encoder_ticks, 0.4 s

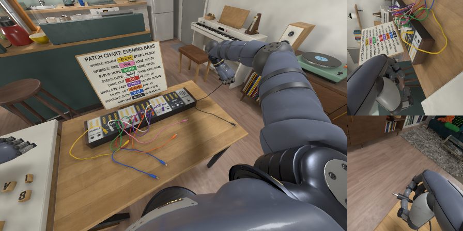R joints 101 41 -129 48 -88 104 -19, 556 -546 178, 9 -23 -97, -91 -40 1, 0, tips 18 35 106, 19 55 108, 7 45 62, -10 43 55, -22 42 51. L joints -39 80 32 105 -63 38 74, 506 440 175, 70 12 -70, -18 98 0, 10, tips 17 -29 107, 17 -65 107, 6 -43 74, -10 -40 66, -21 -40 59. Torso joints 660. Base. Camera 121 -28 606, 58 -24 -78, -38 -93 0
3203,2511,582,2591,1051,3234,1834,0,18,35,106,19,55,108,7,45,62,-10,43,55,-22,42,51,1607,2955,2412,3244,1337,2485,2895,10,17,-29,107,17,-65,107,6,-43,74,-10,-40,66,-21,-40,59,660,0,0,2048

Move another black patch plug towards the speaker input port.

3061,2405,591,2493,1022,3118,1870,0,19,51,97,22,40,98,7,45,62,-11,43,55,-21,42,51,1607,2955,2412,3244,1337,2486,2895,11,17,-29,107,17,-65,107,6,-44,74,-10,-40,66,-21,-40,58,660,0,0,2048
